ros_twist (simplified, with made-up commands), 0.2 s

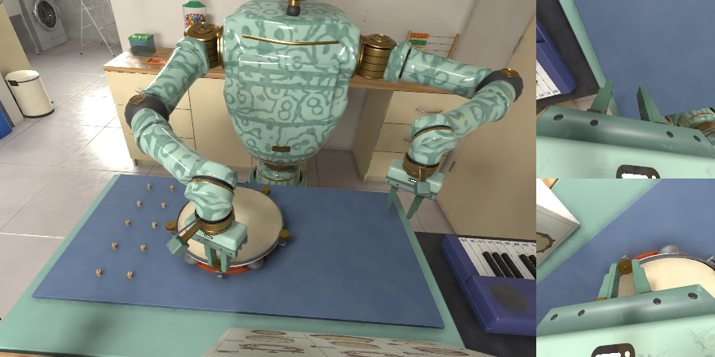R 606 -122 78, 1 0 -100, -38 -92 0, 22. L 434 297 108, 0 0 -100, -47 -88 0, 41. Base. Camera 974 -23 603, -78 -1 -62, -6 100 5

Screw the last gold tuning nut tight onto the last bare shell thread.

right_twist: {linear: {x: 0.003, y: 0.000, z: 0.000}, angular: {x: 0.00, y: 0.00, z: 0.00}}
right_gripper: {position: 0.034}
left_twist: {linear: {x: 0.000, y: 0.000, z: 0.000}, angular: {x: 0.00, y: 0.00, z: 0.00}}
left_gripper: {position: 0.041}
cmd_vel: {linear: {x: 0.000, y: 0.000}, angular: {z: 0.00}}
